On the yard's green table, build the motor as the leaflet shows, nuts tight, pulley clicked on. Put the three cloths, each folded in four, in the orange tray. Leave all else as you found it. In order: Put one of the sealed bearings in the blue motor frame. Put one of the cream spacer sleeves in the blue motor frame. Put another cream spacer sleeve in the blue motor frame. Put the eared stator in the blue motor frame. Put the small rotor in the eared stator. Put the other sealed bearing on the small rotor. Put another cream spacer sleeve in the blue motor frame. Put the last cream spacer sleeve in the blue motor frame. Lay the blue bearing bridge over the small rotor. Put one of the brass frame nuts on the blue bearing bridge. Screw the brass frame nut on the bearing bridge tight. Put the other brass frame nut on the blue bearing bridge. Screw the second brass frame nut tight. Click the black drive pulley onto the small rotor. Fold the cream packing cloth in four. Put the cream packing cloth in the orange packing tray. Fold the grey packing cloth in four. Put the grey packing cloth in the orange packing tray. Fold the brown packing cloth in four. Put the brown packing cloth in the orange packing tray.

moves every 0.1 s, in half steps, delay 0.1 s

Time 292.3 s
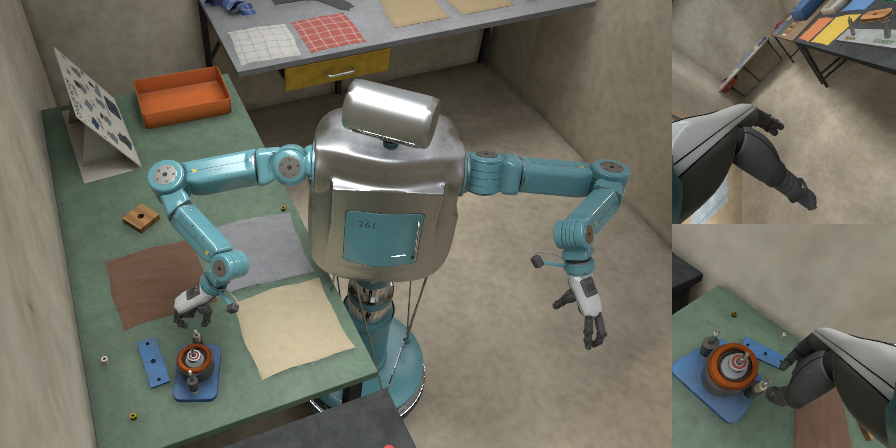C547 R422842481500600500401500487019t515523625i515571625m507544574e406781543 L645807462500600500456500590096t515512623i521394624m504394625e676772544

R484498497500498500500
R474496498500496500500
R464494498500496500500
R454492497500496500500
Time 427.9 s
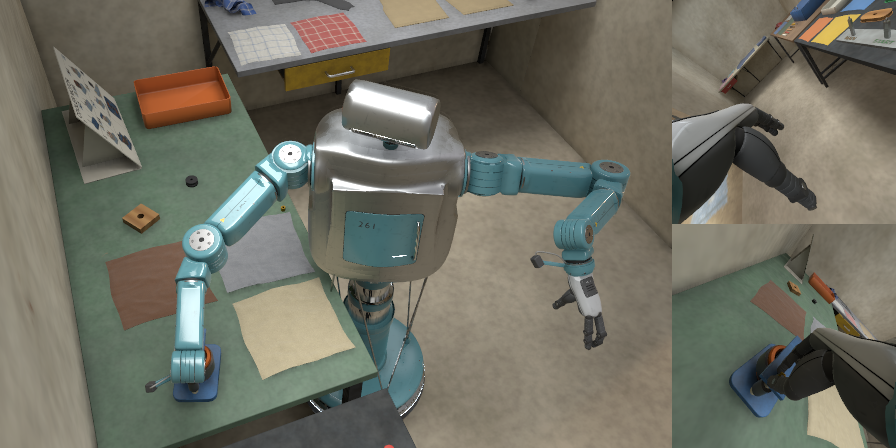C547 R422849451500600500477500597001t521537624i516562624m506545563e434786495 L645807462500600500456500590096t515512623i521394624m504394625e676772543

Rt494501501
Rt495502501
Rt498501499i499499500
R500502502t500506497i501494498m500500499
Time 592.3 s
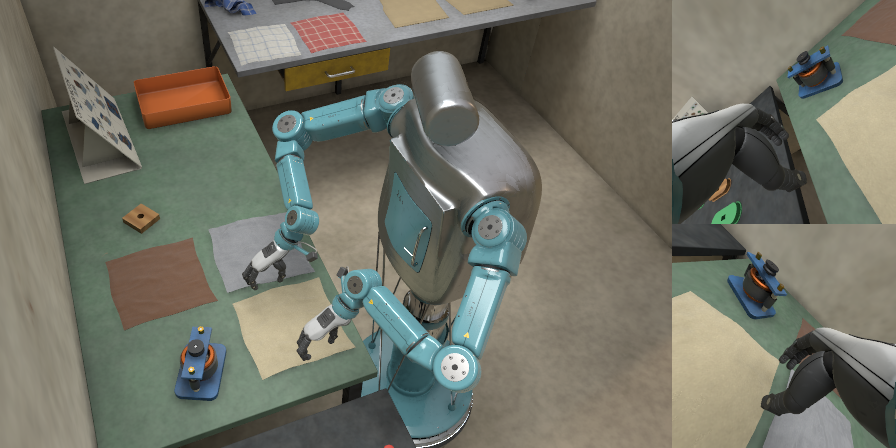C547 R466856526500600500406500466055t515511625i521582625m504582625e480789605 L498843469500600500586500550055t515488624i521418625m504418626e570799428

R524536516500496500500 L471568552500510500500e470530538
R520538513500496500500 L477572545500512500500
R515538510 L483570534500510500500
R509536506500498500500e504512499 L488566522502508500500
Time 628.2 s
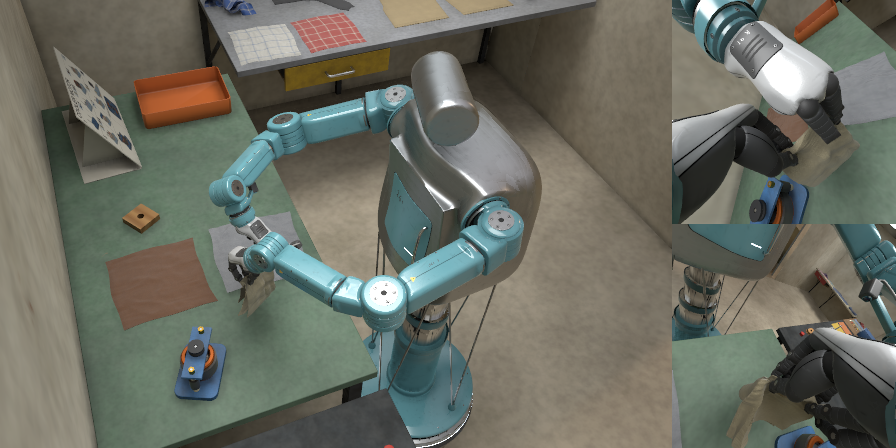C547 R467822516500600500578500437000t515533625i521548625m504548626e476778591 L454821502500600500578500437000t516463624i522449626m504451624e533771448

hold
hold
hold
hold
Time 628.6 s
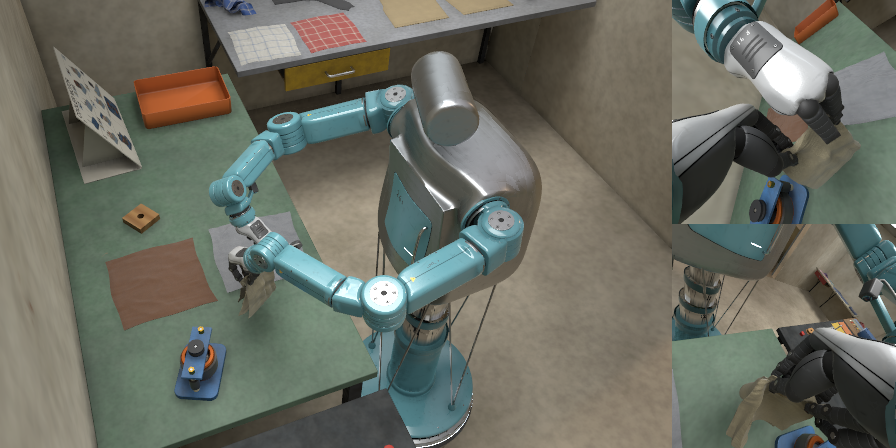C547 R467822516500600500578500437000t515533625i521548625m504548626e476778591 L454821502500600500578500437000t516463624i522449626m504451624e533771447

hold
hold
hold
hold
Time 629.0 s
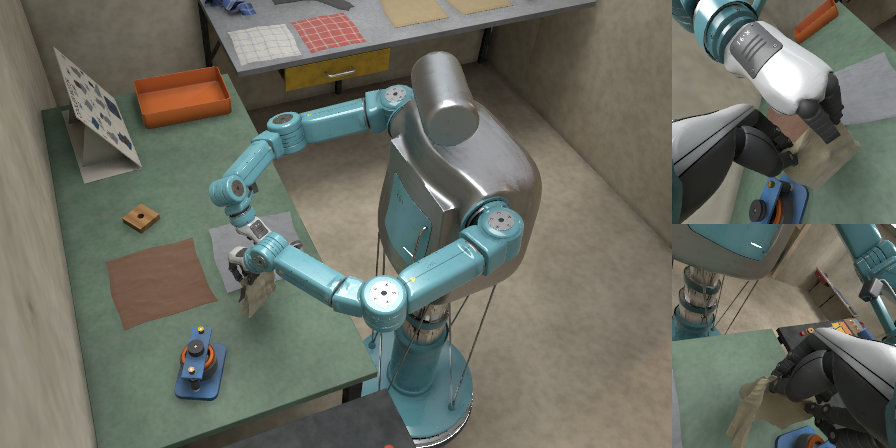C547 R467822516500600500578500437000t515533625i521548625m504548626e476778591 L454821502500600500578500437000t516463624i522449626m504451624e533771447

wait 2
B500499500
B502496499
B504492497
B505486495
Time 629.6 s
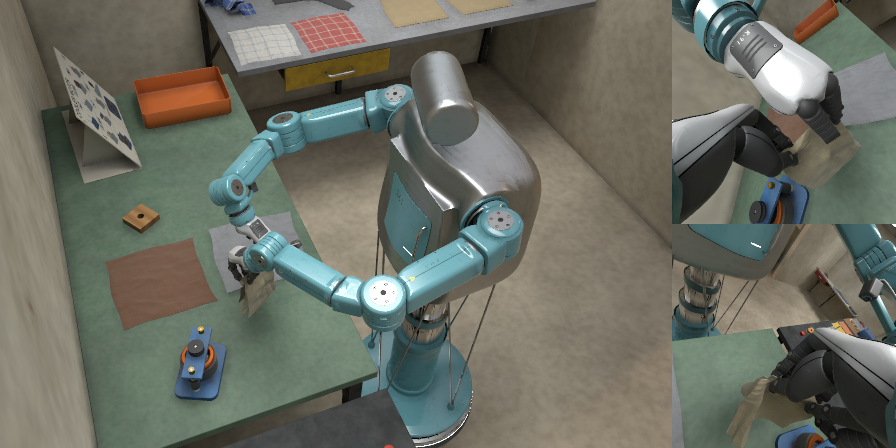C547 R465822518500600500578500437000t515533625i521548625m504548626e475778593 L453821503500600500578500437000t516463624i522449626m504451624e531771449

B507481493
B509476491
B511472490
R498500502 B512467488
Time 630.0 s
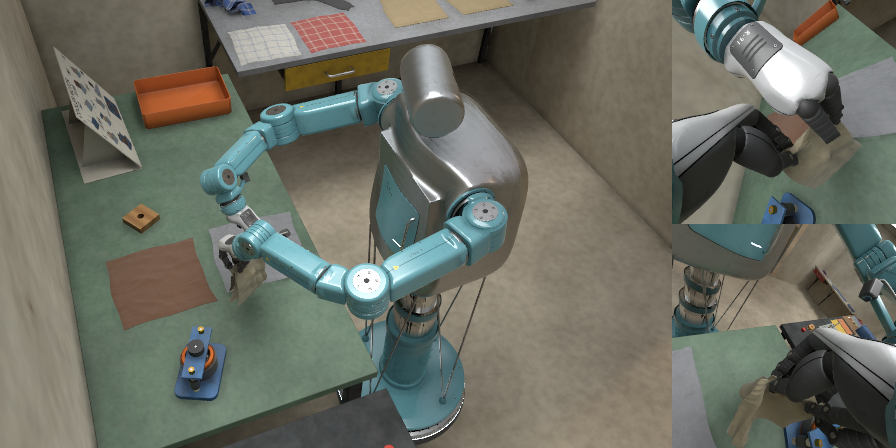C547 R458822527500600500576500435000t515533625i521548625m504548626e471778600 L446821513500600500576500435000t516463624i522449626m504451624e524771455

B514463486
B515459485
B517455484
B518451482
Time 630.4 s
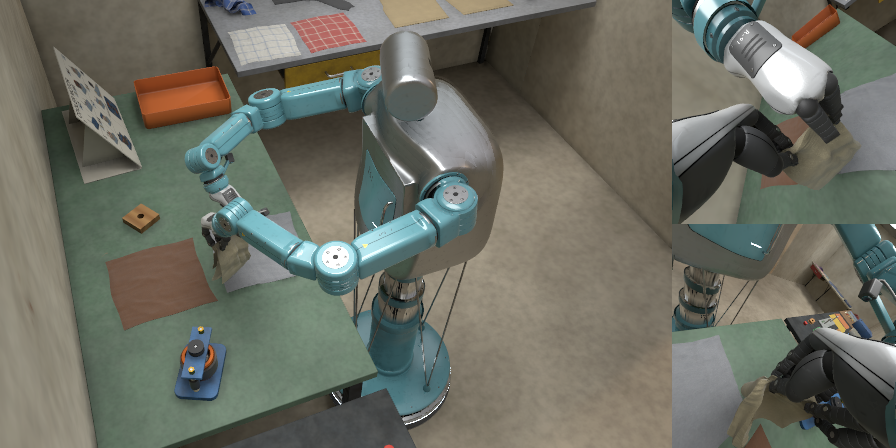C547 R445822546500600500573500432000t515533625i521548625m504548626e461778618 L432821532500600500573500432000t516463624i522449626m504451624e509771470

B519447481
B520444480
B522442479
B523440478
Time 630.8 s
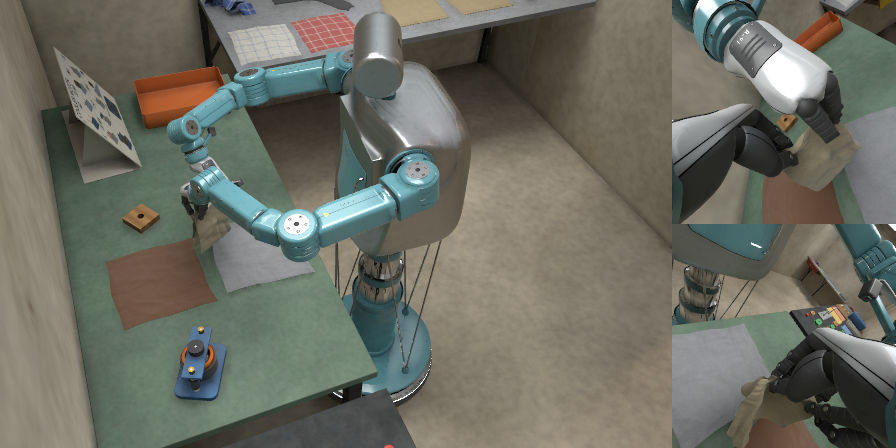C547 R428822573500600500569500428000t515533625i521548625m504548626e449778643 L414821560500600500569500428000t516463624i522449626m504451624e488771493

B523437477
B523435476
B524434476
B524433476
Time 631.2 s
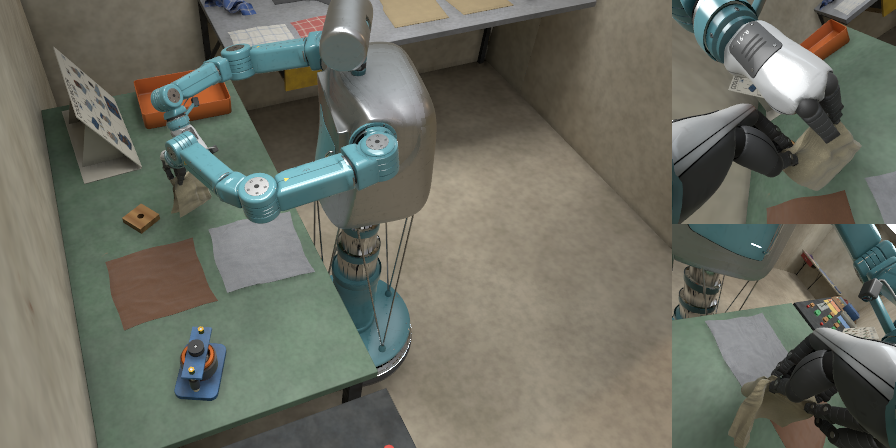C547 R410822607500600500564500423000t515533625i521548625m504548626e436778674 L395821595500600500564500423000t516463624i522449626m504451624e464771522

B524432476
B525432475
B525432475
B525433476
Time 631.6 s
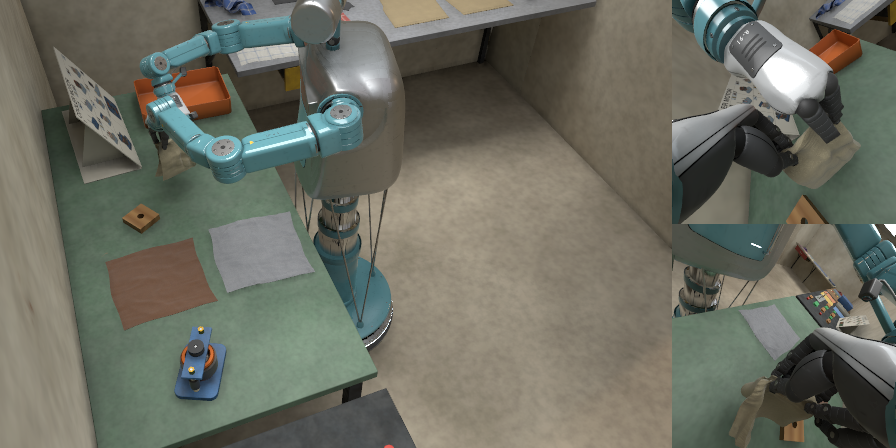C547 R393822644500600500558500418000t515533625i521548625m504548626e424778709 L377821633500600500558500418000t516463624i522449626m504451624e441771555

B524434476
B523435476
B523436477
B523438478
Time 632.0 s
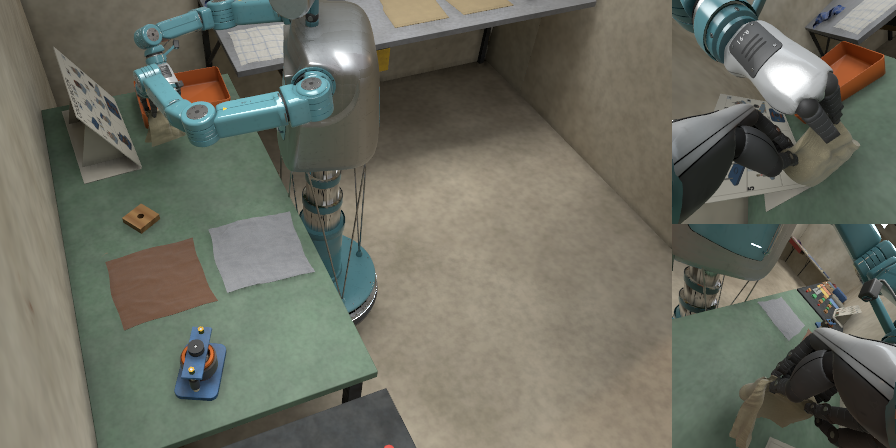C547 R380822681500600500551500414000t515533625i521548625m504548626e416778744 L363821672500600500552500414000t516463624i522449626m504451624e420771589

B522440478
B521443479
B520446480
B519450482
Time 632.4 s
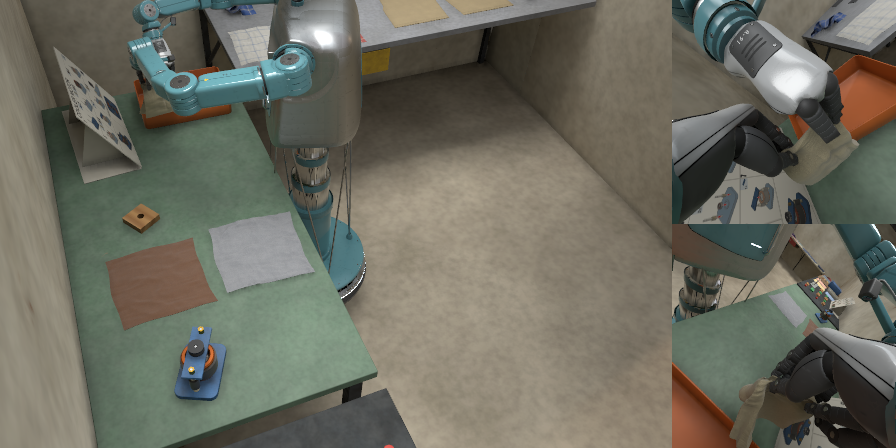C547 R370822715500600500546500411000t514533625i521548625m504548626e410778776 L353821707500600500546500411000t517463624i522449626m504451624e404771621

B517453483
B516457484
B515461486
B513465487
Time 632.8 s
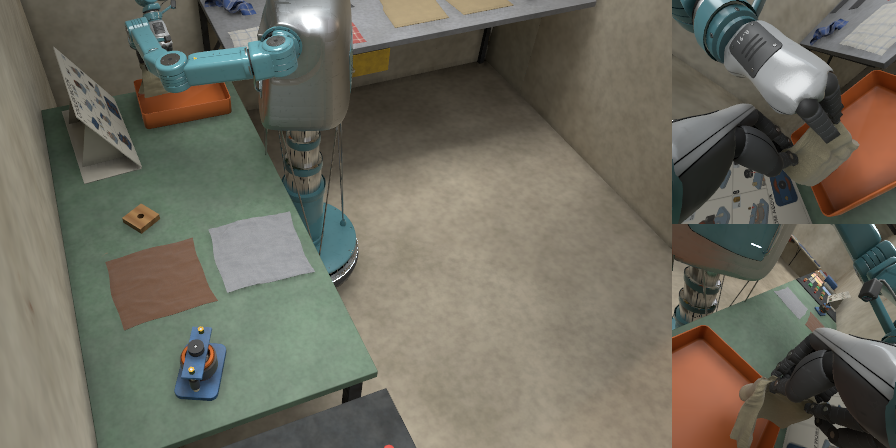C547 R364822745500600500540500409000t514533625i521548625m504548626e407778807 L346821737500600500541500409000t517463624i522449626m504451624e391771653

B511469489
B510474491
B508479492
B506484494
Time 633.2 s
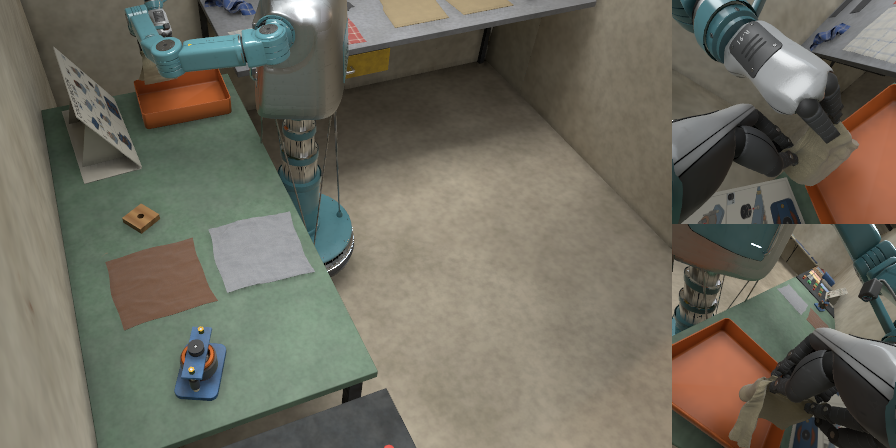C547 R361822761500600500538500407000t514533625i521548625m504548626e406778821 L343821754500600500538500407000t517463624i522449626m504451624e386771668

B504489496
B503493498
hold
Ri495467479
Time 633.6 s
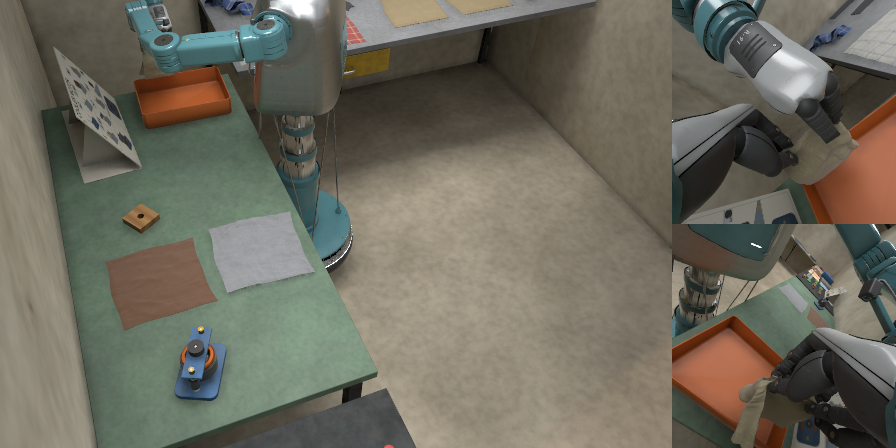C547 R360822765500600500537500407000t514533625i521548625m504548626e406778825 L343821758500600500537500407000t517463624i522449626m504451624e384771672

hold
hold
Ri495467478
hold
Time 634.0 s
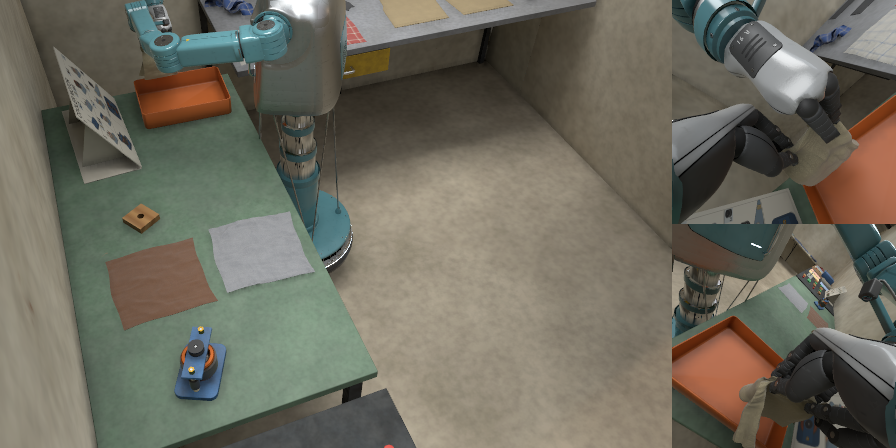C547 R361822765500600500537500407000t514533625i521548625m504548626e406778825 L343821758500600500537500407000t517463624i522449626m504451624e384771672

hold
hold
hold
hold
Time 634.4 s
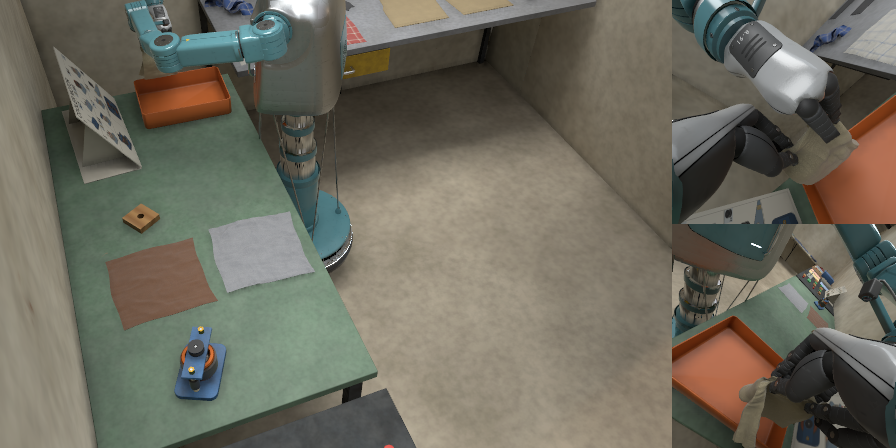C547 R360822765500600500537500407000t514533625i521548625m504548626e406778825 L343821758500600500537500407000t517463624i522449626m504451624e384771672

L500500500
hold
hold
hold
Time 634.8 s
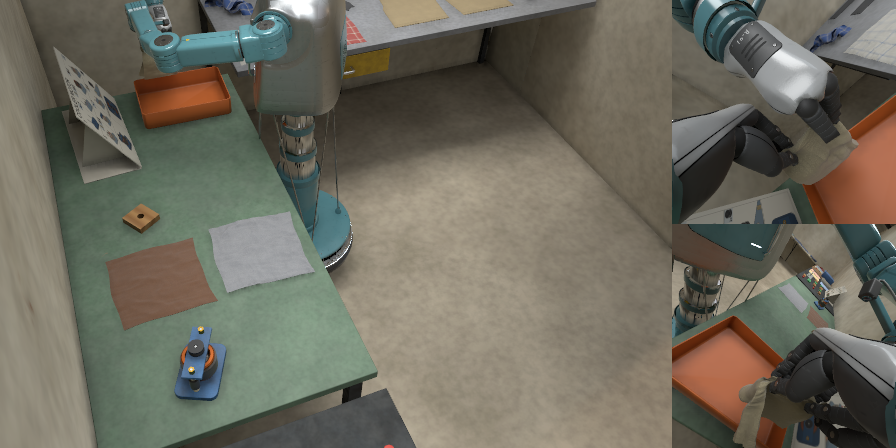C547 R360822765500600500537500407000t514533625i521548625m504548626e406778825 L343821758500600500537500407000t517463624i522449626m504451624e384771672

hold
hold
R500504500 L498504500
R498508500 L498508500
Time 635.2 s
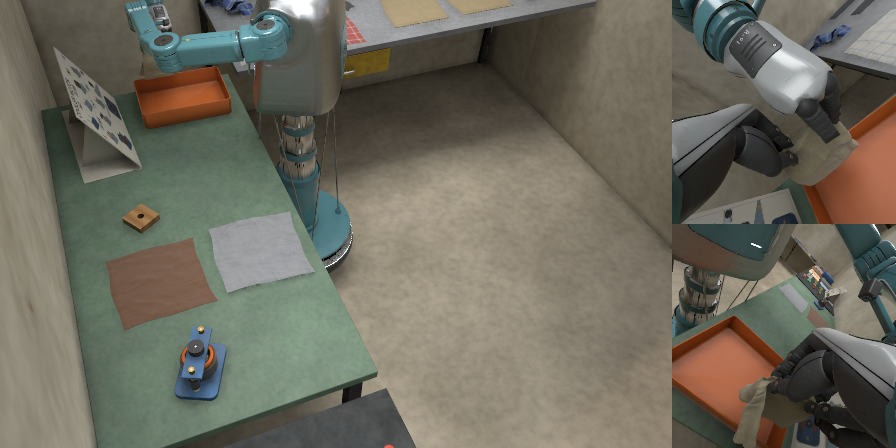C547 R360822765500600500537500407000t514533625i521548625m504548626e406778825 L343822758500600500537500407000t517463624i522449626m504451624e384771672

R496514501 L498514502
R496520501 L496518501
R496524501 L494524501
R493528503 L494528501
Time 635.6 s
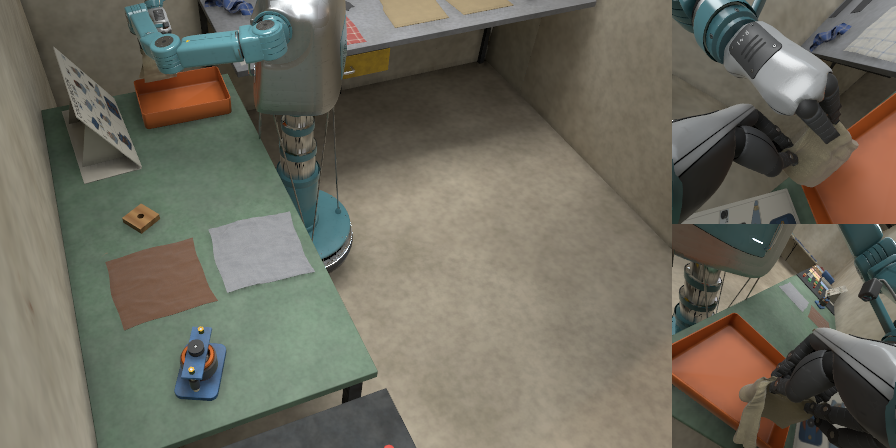C547 R360826765500600500537500407000t514533625i521548625m504548626e406780824 L342825758500600500537500407000t517463624i522449626m504451624e385773673

R491534503 L493534503
R494538501 L491538503
R494540501 L492540501
R496542501 L494540501
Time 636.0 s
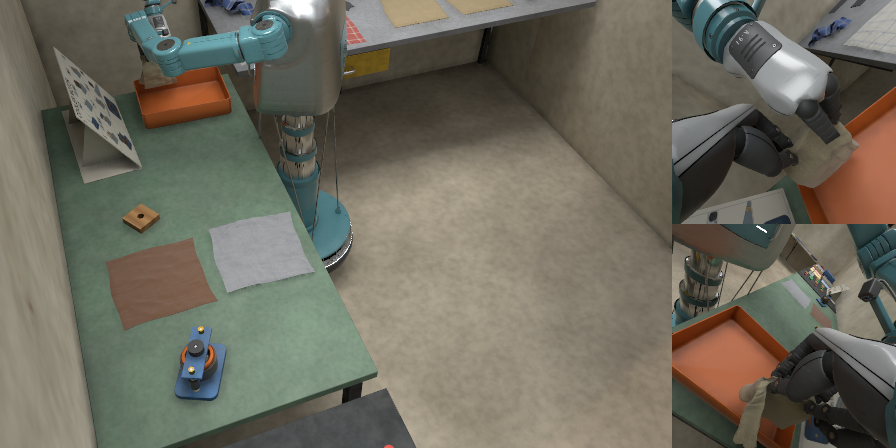C547 R358832765501600500537500407000t514533625i521548625m504548626e406782822 L340832759500600500537500407000t517463624i522449626m504451624e385776675

R498540502 L498540500
R500540498 L500540498
R501540494 L501540492
R504538486 L504538486
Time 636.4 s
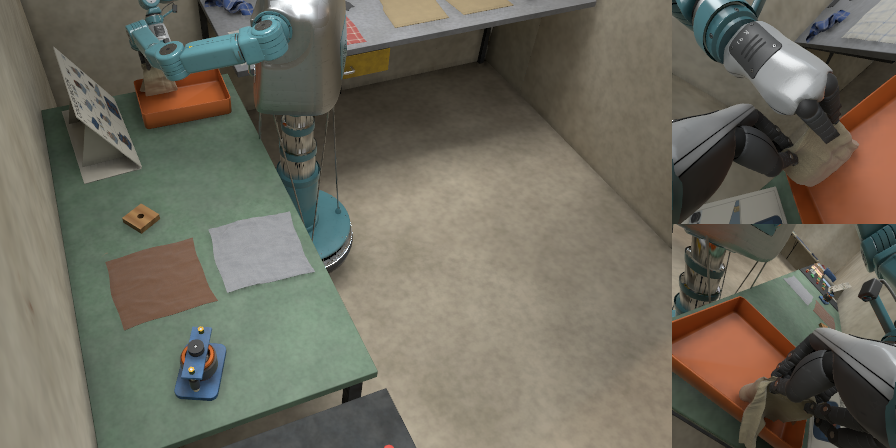C547 R358842765501600500537500407000t514533625i521548625m504548626e406787819 L340842758500600500537500407000t517463624i522449626m504451624e387782677

R507534481 L507534479
R510528475 L508528475e502508476
R511526471 L511524471
R511524467 L511522467
